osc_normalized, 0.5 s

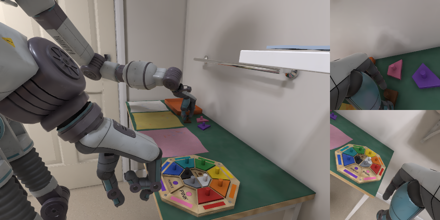R 331 -342 861, -1 1 -100, 100 -1 -1, 14, tips 22 33 153, 23 82 155, 9 54 93. L 708 257 775, 2 1 -100, -85 -53 -2, 18, tips 21 -31 153, 22 -85 155, 9 -54 93. Base. Camera 302 -633 1128, 28 91 -31, 96 -29 3

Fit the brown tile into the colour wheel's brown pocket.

[0.000, 0.000, 0.000, 0.000, 0.000, 0.000, 0.76, 0.000, 0.000, 0.000, 0.000, 0.000, 0.000, 0.000, 0.000, 0.000, 0.000, 0.000, 0.000, 0.000, 0.000, 0.000, 0.88, -0.001, -0.040, 0.000, 0.010, 0.061, 0.001, 0.000, 0.000, 0.000, 0.000, 0.000, 0.000]
